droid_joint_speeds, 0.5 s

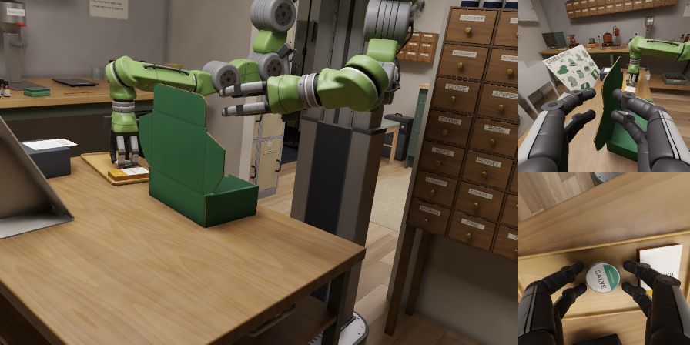R joints 14 4 62 32 42 -121 -43, 552 -316 879, -1 0 -100, 34 94 0, 55, tips 19 -36 146, 18 36 147, -18 36 147, -18 -35 146. L joints 22 17 67 17 119 -124 45, 631 165 1138, 25 -93 -27, -97 -23 -10, 24, tips 18 20 147, 18 -20 147, -18 -20 147, -18 20 147. Torso joints 746. Base. Camera 1289 774 1277, -75 -60 -30, -64 76 9

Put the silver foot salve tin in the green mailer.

[0.00, 0.00, 0.00, 0.00, 0.00, 0.00, 0.00, 0.73, 0.000, 0.017, 0.000, 0.000, -0.021, 0.000, 0.000, -0.019, -0.001, 0.000, 0.019, 0.000, 0.00, 0.00, 0.00, 0.00, 0.00, 0.00, 0.00, 0.82, 0.000, 0.000, 0.000, 0.000, 0.000, 0.000, 0.000, 0.000, 0.000, 0.000, 0.000, 0.000, 0.000, 0.000, 0.000, 0.000]
